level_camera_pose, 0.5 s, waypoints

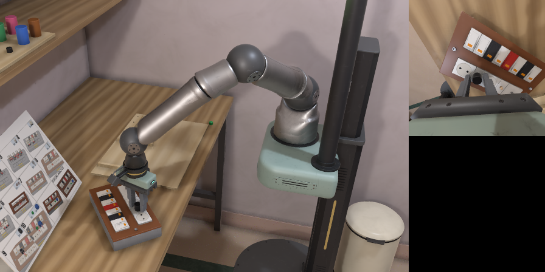R -173 929 1092, 0 100 1, -86 0 50, 29. Base. Camera 996, 1 53 85, 100 -2 0
R457732523500600501414500550029 B500500500

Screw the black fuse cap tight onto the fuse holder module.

R457732523500600500419500442029
